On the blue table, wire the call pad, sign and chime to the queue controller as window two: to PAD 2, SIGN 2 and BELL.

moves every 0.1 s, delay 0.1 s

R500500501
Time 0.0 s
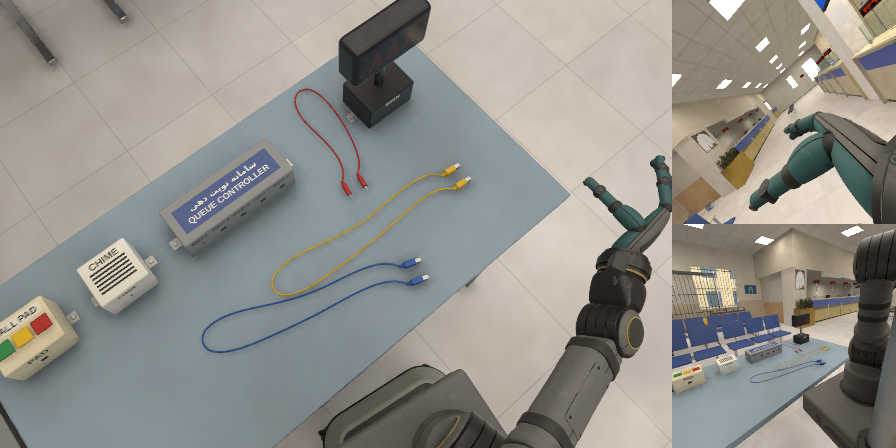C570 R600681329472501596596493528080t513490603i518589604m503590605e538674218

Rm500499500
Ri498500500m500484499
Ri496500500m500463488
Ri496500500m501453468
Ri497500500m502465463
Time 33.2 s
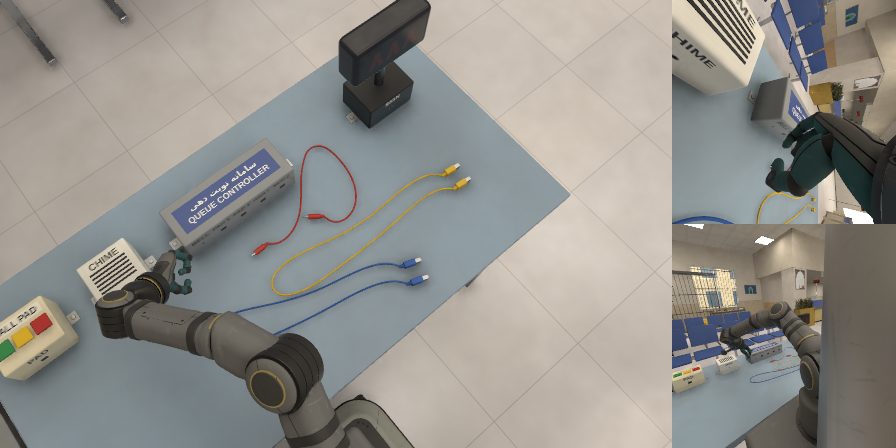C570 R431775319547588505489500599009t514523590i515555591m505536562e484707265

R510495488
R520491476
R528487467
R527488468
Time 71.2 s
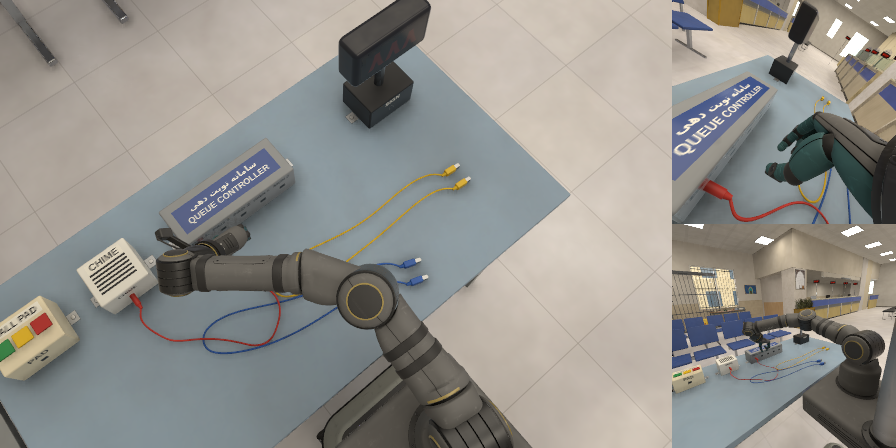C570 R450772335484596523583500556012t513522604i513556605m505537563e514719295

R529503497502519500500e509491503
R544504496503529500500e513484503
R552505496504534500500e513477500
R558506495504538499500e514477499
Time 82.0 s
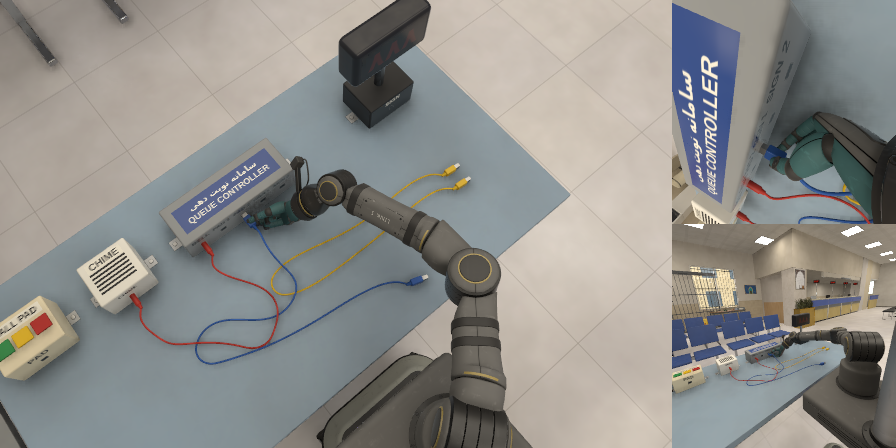C570 R456789352403507476506600506000t513531603i513550605m506538554e560745309

R494497505i507468480
R494497506
R494497506
R494497506
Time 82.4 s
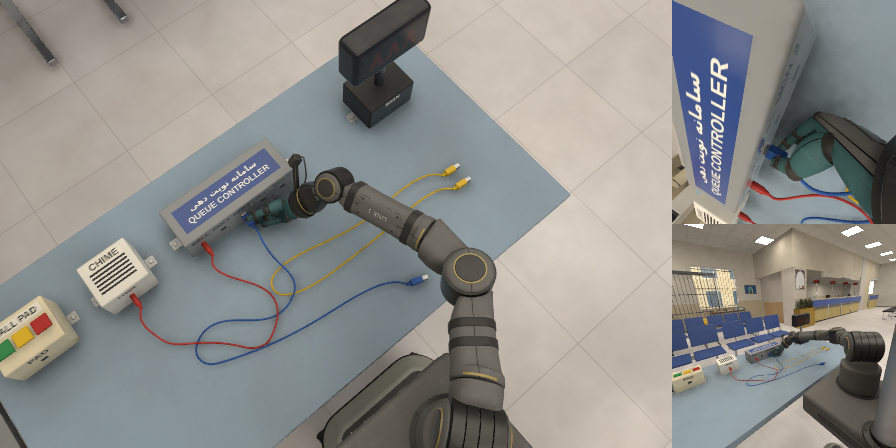C570 R456788353403507476506600505000t511532603i513551605m506538553e558745309

R494497506t507529484m500500499
hold
hold
hold
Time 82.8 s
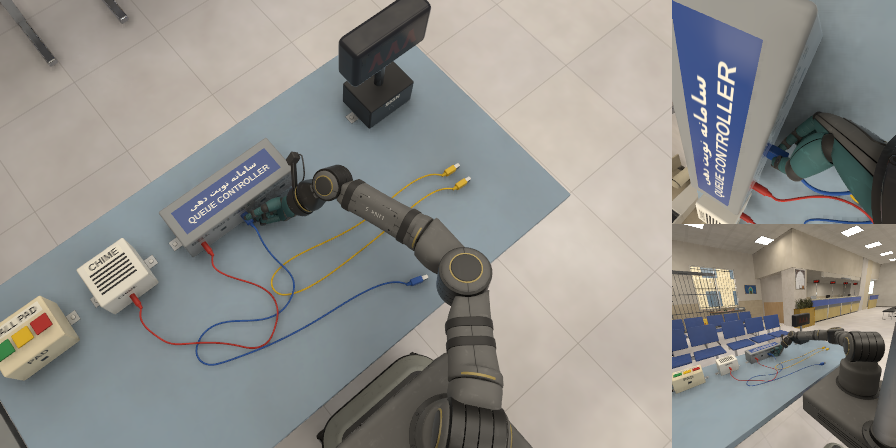C570 R455788354403507476506600505000t511533603i513551605m506538552e557745310

R498498502
R499499501
R500499500
R501499499
R501499499
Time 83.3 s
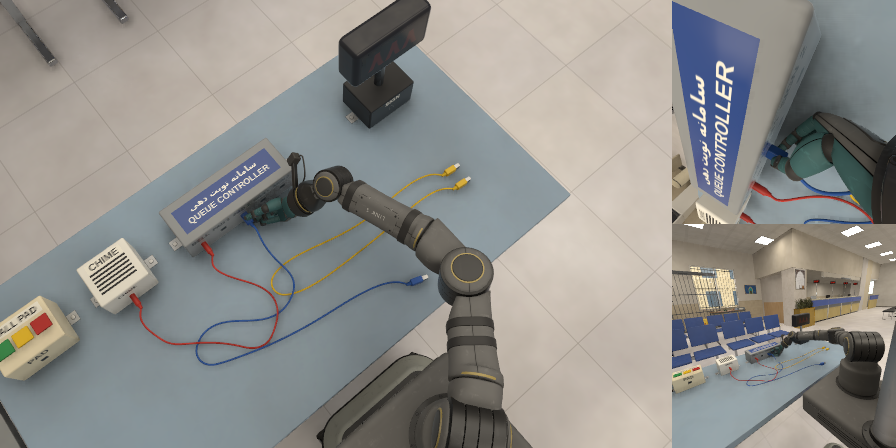C570 R455788353403507476506600506000t512532603i513551605m506538552e558745309

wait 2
Rt505523489i505473486
Rt502508497i502490497
Rt500499500i500501500
Rt500499500
Rt500498500i500501500
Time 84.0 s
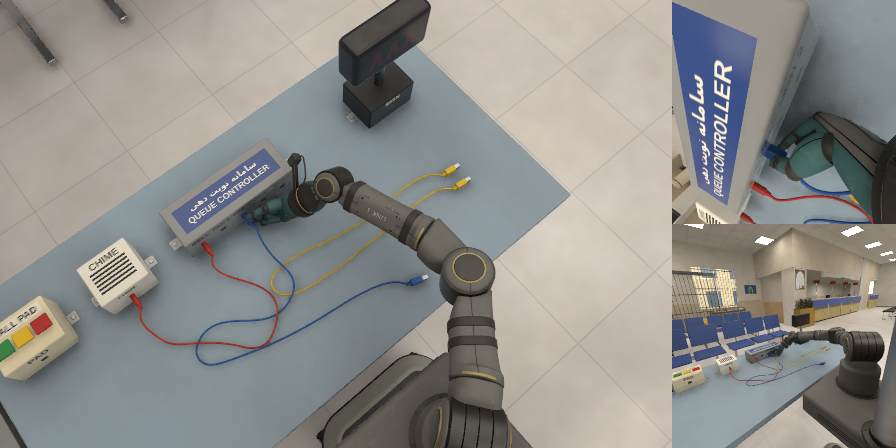C570 R455788353403507476505600506002t513531603i513553606m506538552e558745309

Rt500498500i500501500
Rt500497500i500502500
Ri500502499
R501500500500500499500i500501499
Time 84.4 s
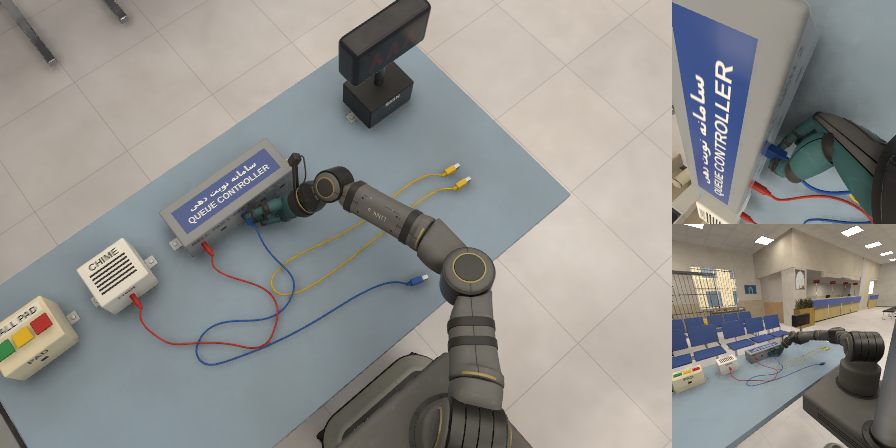C570 R455788353403507476505600506006t512528603i513555606m506538552e558745309

R504498500504500495500t500497501i499499500m500499503
R509494500509500489500m500499506
R515487499515500482500t500497501m500499507
R518479498519500476500m500500506
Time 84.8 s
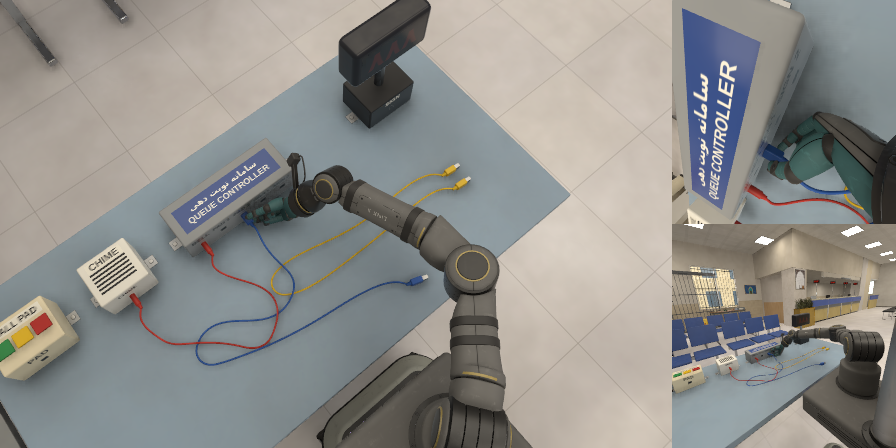C570 R457787353404516477513598512008t512525604i512556606m506536556e559742310

R520468496523500471500m500501503
R519463494525501468500t500498500i500501500m500500502
R521471491519507474500
R524486487512515482500m499500501
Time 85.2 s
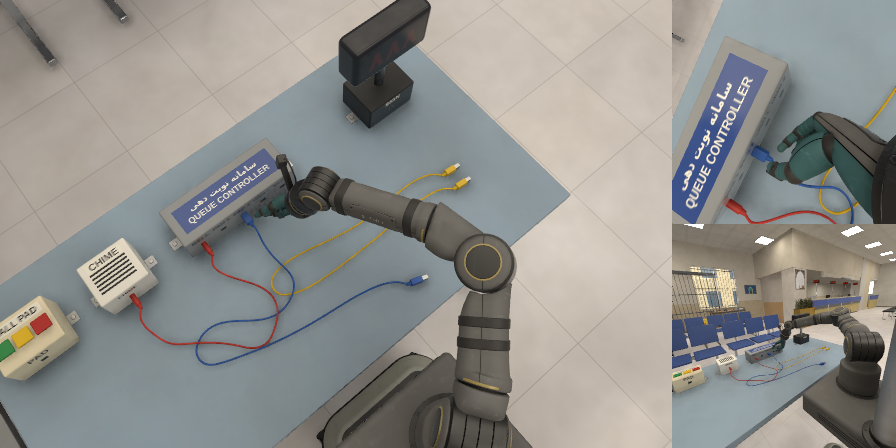C570 R465778352416553488546580538010t512523604i512556606m506536561e560719308

R530498484508523487500m499500501
R534501481507527487500
R536501478506531485500m500500501
R538501477504533484500
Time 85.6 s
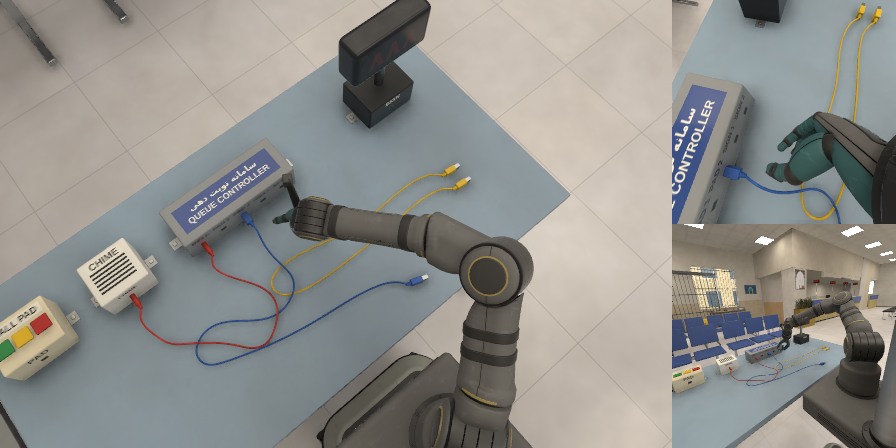C570 R476777347428567517568566530011t512523604i513556606m505536562e559701300

R539502478503534483500
R539502478501534483500
R538502478499534482500
R538502479498534482500
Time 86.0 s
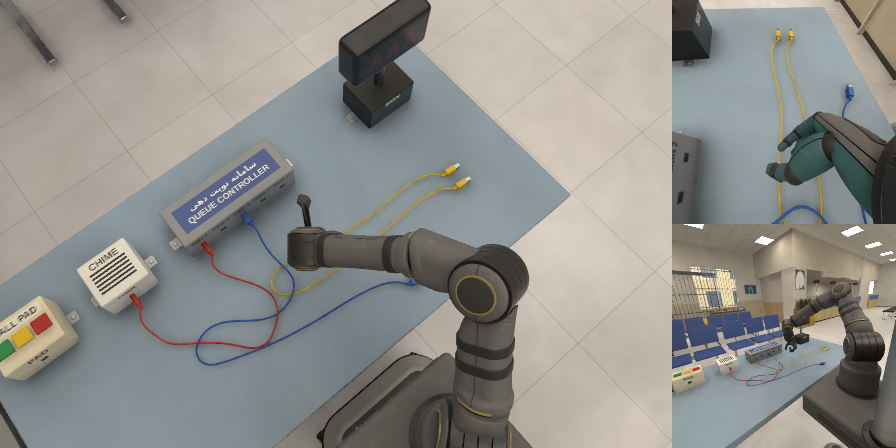C570 R493778339460579547588548495011t512523604i513557606m505536562e551690293

R538503480496534482500
R538503480494534483500
R538503480492535484500
R538503481490535485500e498514512
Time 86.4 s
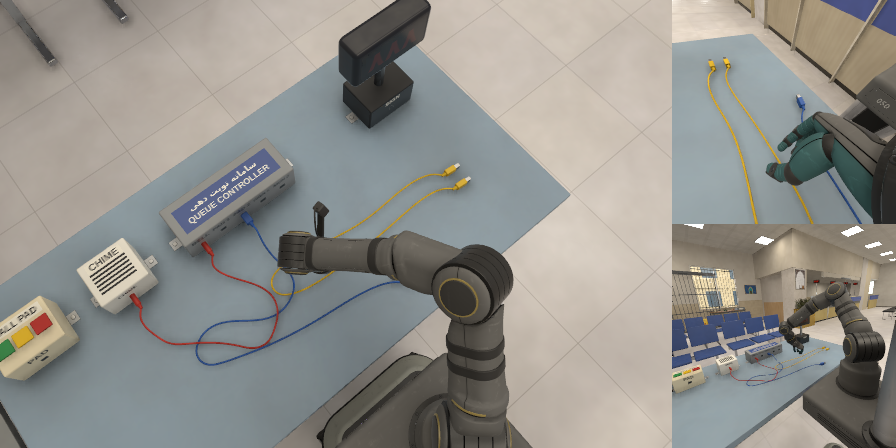C570 R509779333499586552585528455011t512523604i513557606m505536562e547691294

R539504482488534486500
R539505483487534487500
R537506484487532489500
R534508485487530491500
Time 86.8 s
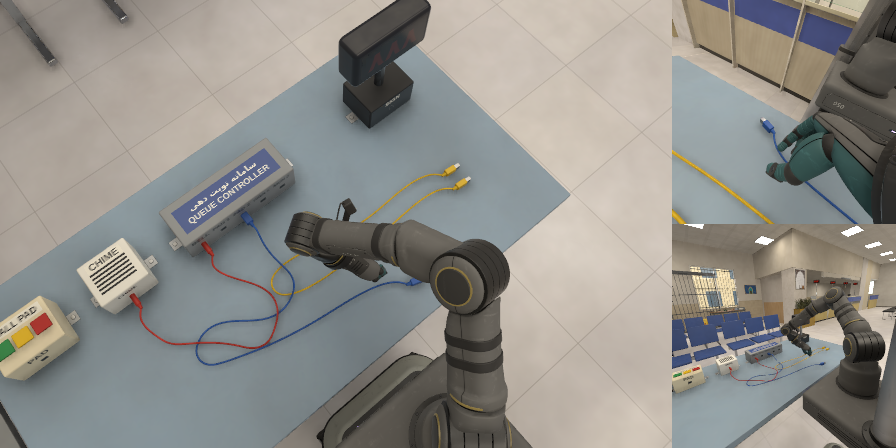C570 R524781326532589532561507421011t512523604i513557606m505536562e548696298

R529510488489525493500
R525513491491520495500
R520516492494512497500
R517517493
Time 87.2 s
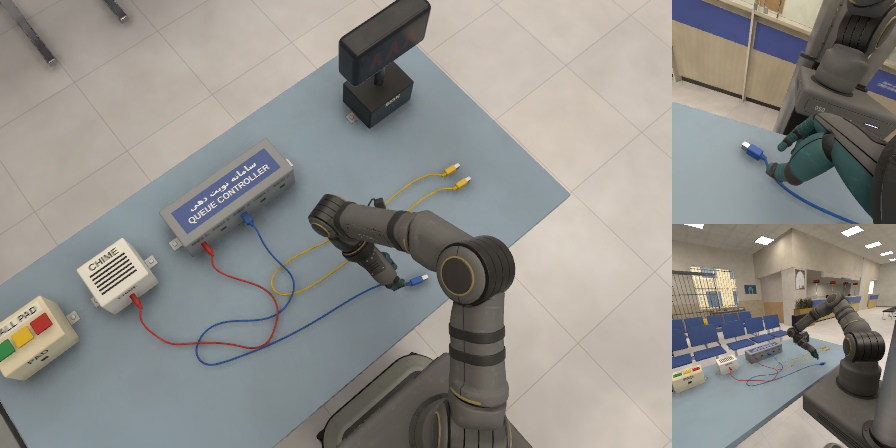C570 R533784322544589513540494408011t512523604i513557606m505536562e551700301

R511513495
hold
R502501499500500500500
hold
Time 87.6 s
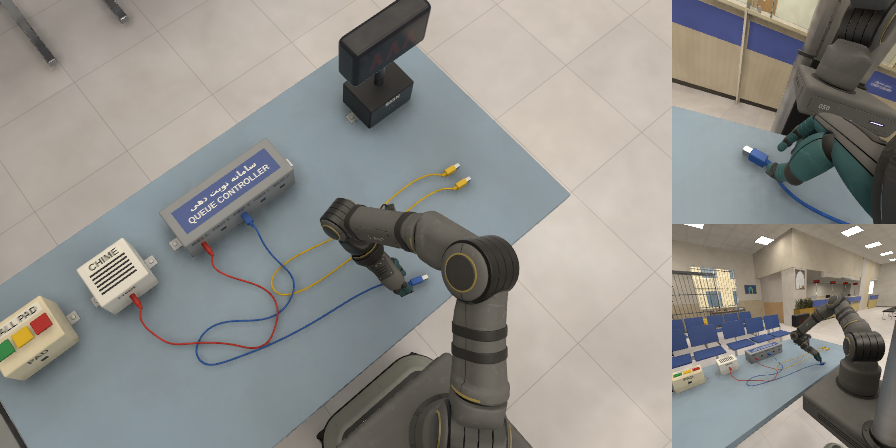C570 R537789320544589510537492407011t512523604i513557606m505536562e553702302

hold
R507506502
R513513504499499500500
R514517505
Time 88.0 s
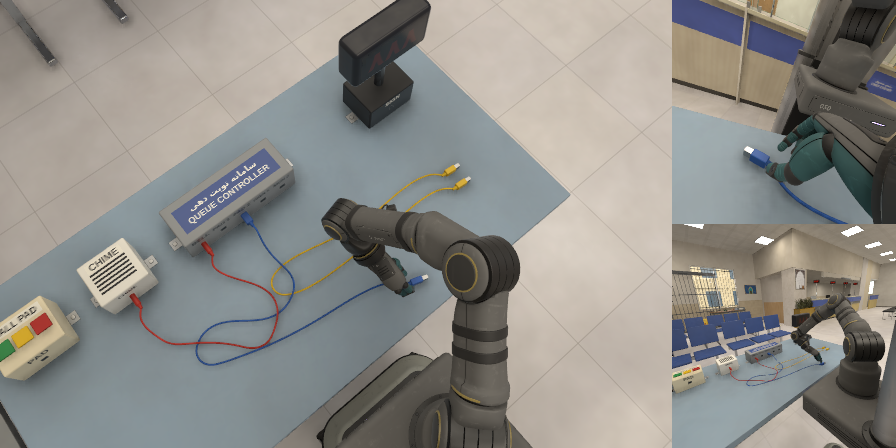C570 R539790320544589510537492407011t512523604i513557606m505536562e553702302

R509515503
R504510502
hold
hold
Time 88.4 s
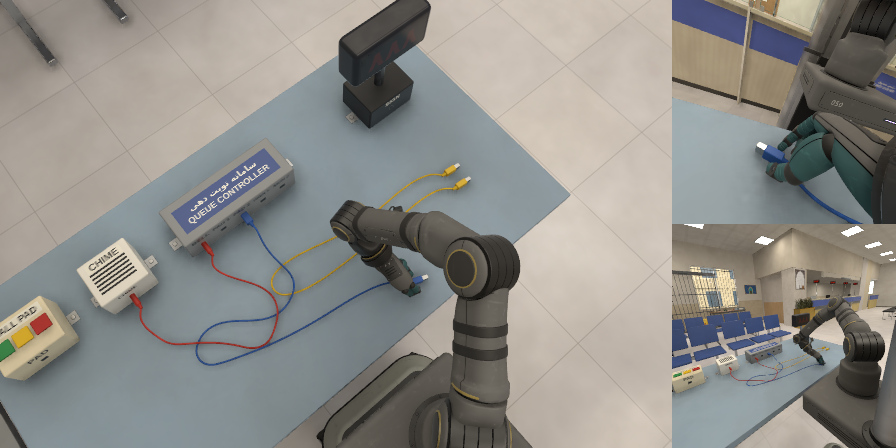C570 R542795321544589510538491408011t512523604i513557606m505536562e554705303

Rt500502501i500496500
Rt500504501i500494500
Rt500504500i500493500
Rt500506500i501493500
Rt500506500i501493500
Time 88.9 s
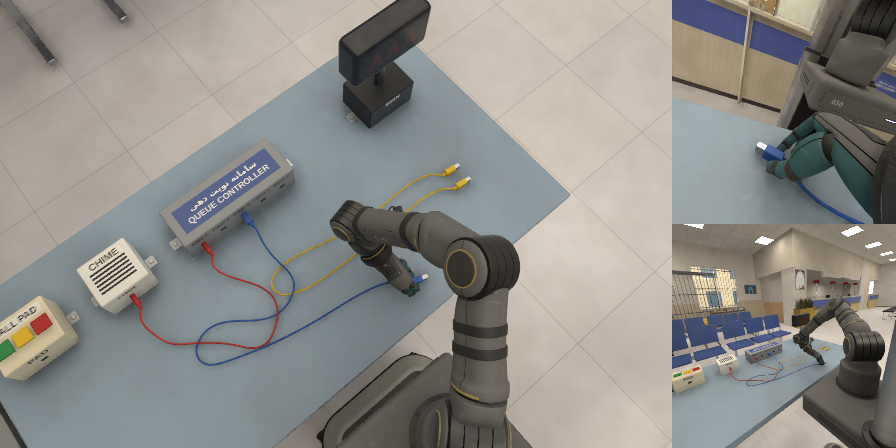C570 R542795321544589510538492408006t513526605i513552606m505536562e554705303

Rt500502499i501497499
Rt500506498i501493497m500500499
Rt500510496i502489495m500500497
Rt501512496i502488496
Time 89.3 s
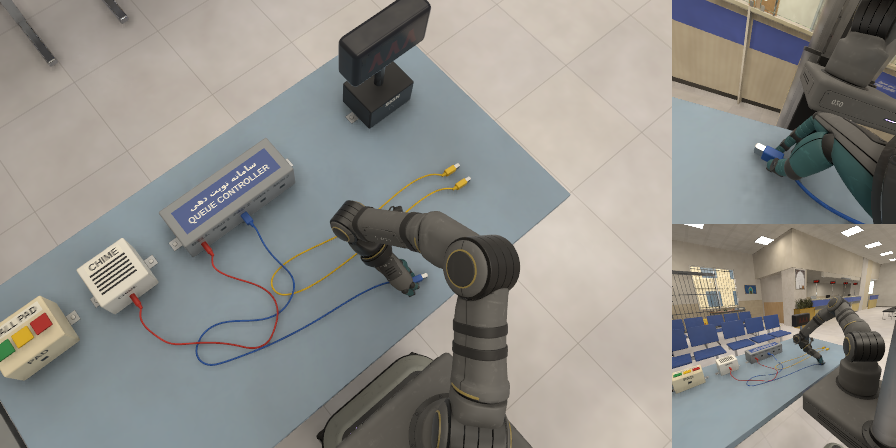C570 R542795321544589510538492408003t513527605i513549606m505536562e554705303

R500496500i502489496m500500497
R500491499t500508498i501493498m500500497
R499483499t500505498i501495498
R497477499i500495498m500500497e504488493
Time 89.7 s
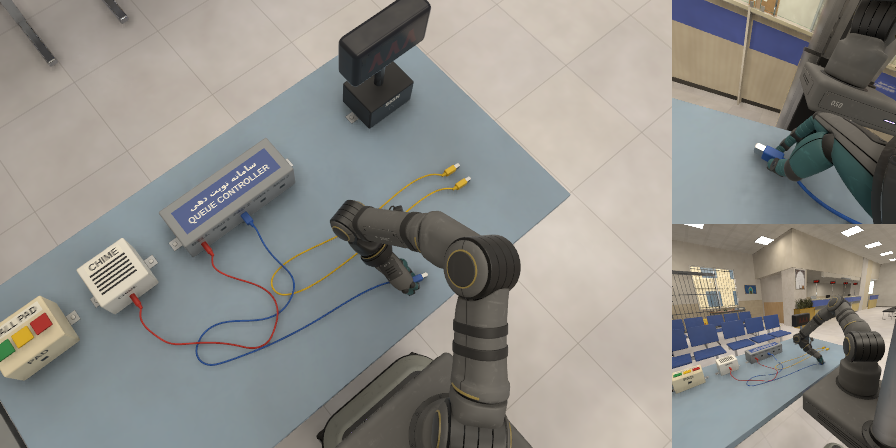C570 R542793321544589510538491408002t513527605i514548606m505537558e555703302

R497473500
R497474499
R498482499
hold
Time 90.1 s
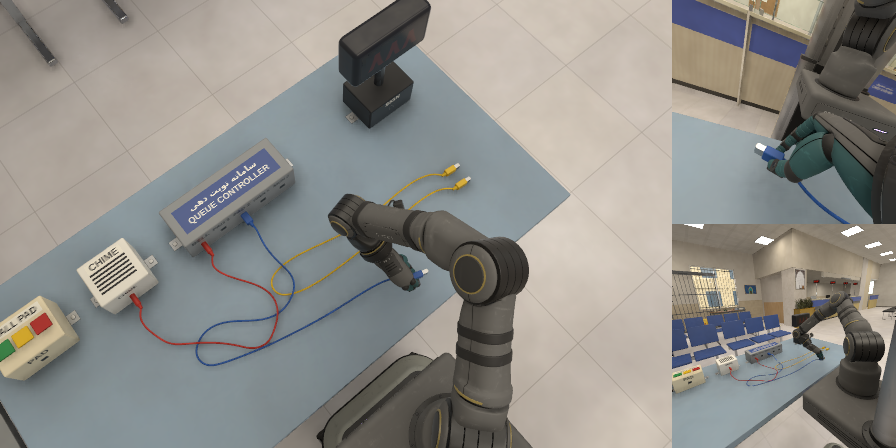C570 R541784321544589510538492408003t513527604i513548605m505537556e556698299

hold
hold
R487500497505494502500
R472499493510487505500
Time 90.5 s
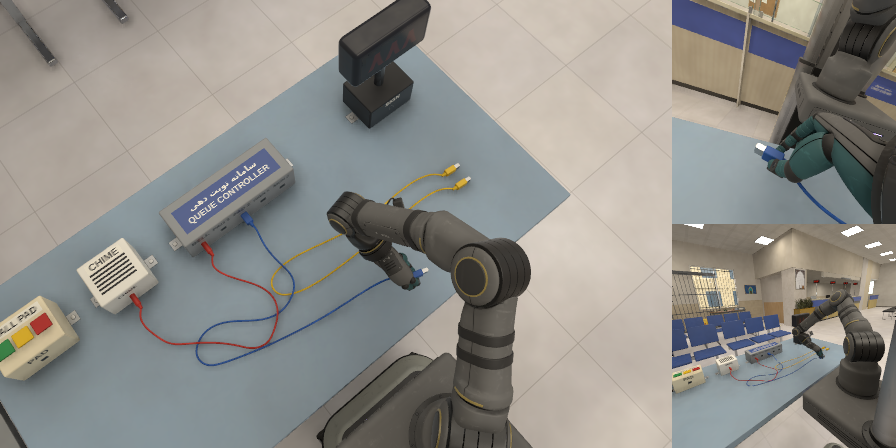C570 R540783320544589512539493408003t513527604i513548605m505537556e555698299

R457499489515480508500
R449499487517476511500t501507498i501494498
R443499485518473515500t501508498i501493498e484481484
R440499484517471517500t501509498i501492498m500501498e486483483
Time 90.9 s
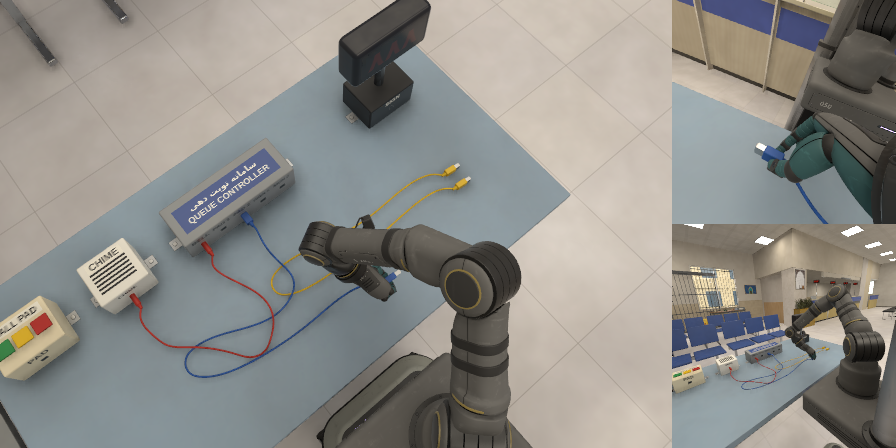C570 R522783317525588540563517424003t513527604i513548605m505537556e549691294

R440499485516471519500t501510498i502491497e488485484
R440500486514471520500t501511497i502489496
R440500487512471522500m500500499
R439500487510470523500t501512496m500500499
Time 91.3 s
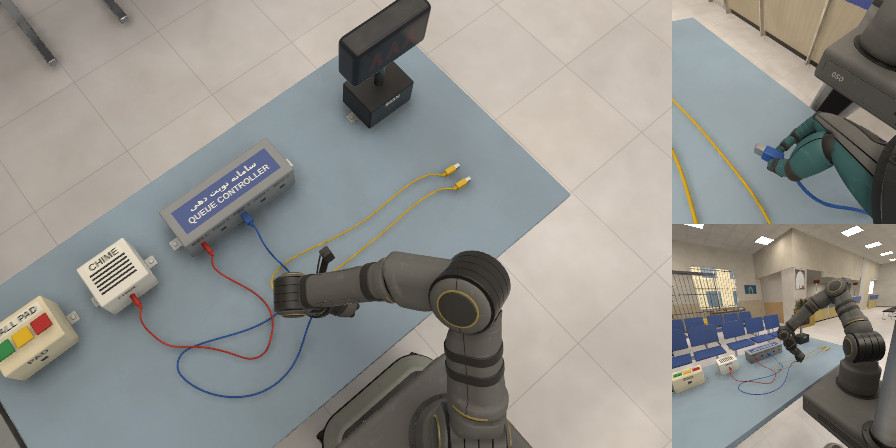C570 R501782312491582557577542451003t513527604i514548606m505538554e545687290

R440500488508470525500
R440500489506470525500
R440501490504470526500e500502503
R439501490501470526500
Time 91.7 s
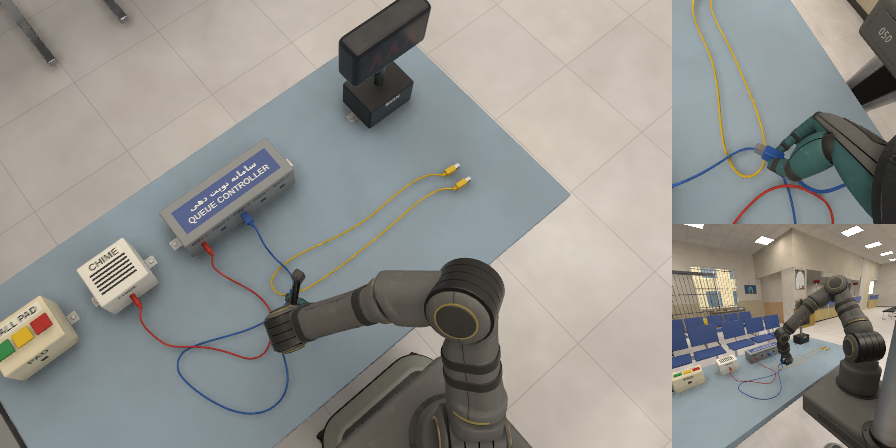C570 R478782308448567553572568485002t513528604i514548606m505538553e543685286

R439501491499470526500
R439501492497470525500
R438501493494470525500
R438501493492471524500
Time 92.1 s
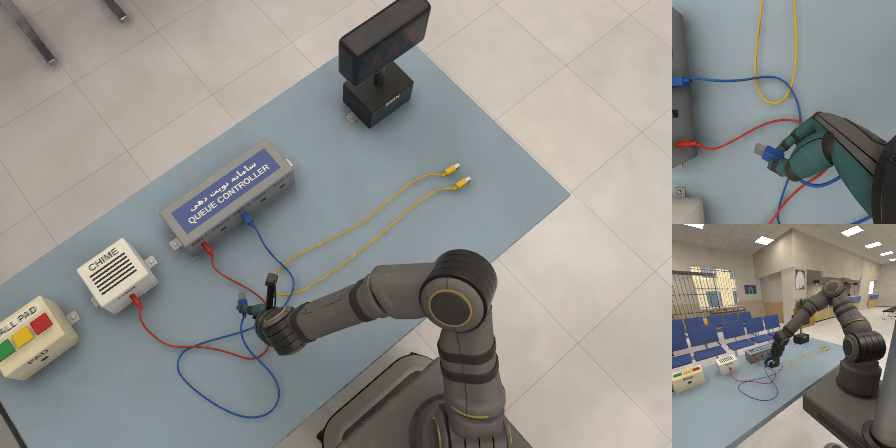C570 R454782302415546525549587507002t513528604i514548606m505538553e542689290

R440502495490472523500e498548534
R443502495490473521500e500566538
R450502497490477518500
R459501499490481514500
